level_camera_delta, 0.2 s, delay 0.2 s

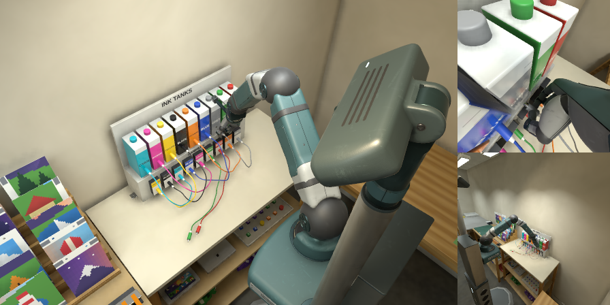R -27 1053 1064, -57 82 -12, 53 47 70, 0, tips 19 38 105, 18 59 107, 6 45 62. Base. Camera 1197, 0 74 68, 100 -1 0

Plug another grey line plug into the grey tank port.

R497498505513496503500t501511494i502488493m500500500 B500500500
